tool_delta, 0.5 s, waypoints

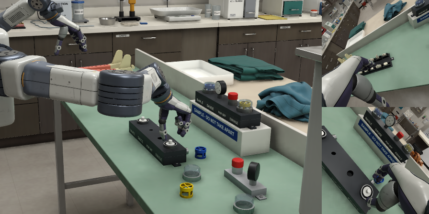R 44 522 1392, 0 100 0, 75 0 66, 51, tips 15 14 124, 24 82 124, 6 79 125, -10 42 61, -21 39 56. L -333 346 1803, 0 100 0, -77 0 -64, 96, tips 15 12 123, 21 -106 124, 4 -106 125, -13 -107 122, -28 -104 102. Base. Camera 605, 0 30 95, 100 -1 0

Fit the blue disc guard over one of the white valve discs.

R459574521500500491499t500499500i500498501m500500500r500498505l500499502 L500500500 B500500500
